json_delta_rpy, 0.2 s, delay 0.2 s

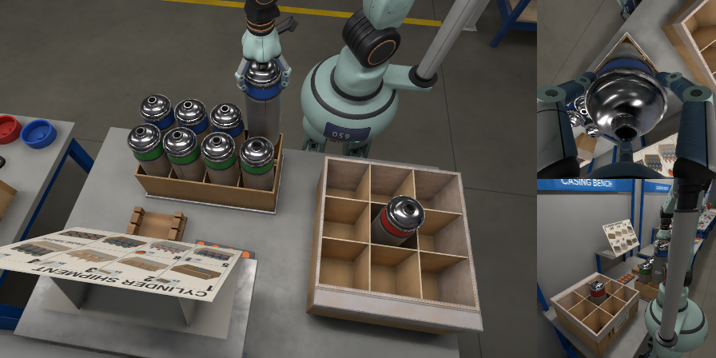R 178 -269 460, -1 1 -100, 96 27 -1, 90, tips 0 -55 147, 46 26 147, -45 25 147. Base. Camera 792 -156 1083, -47 -7 -88, -16 99 0

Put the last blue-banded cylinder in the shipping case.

{"arm": {"position": {"x": 0.0, "y": 0.2, "z": -0.9}, "grip": 0.53}}
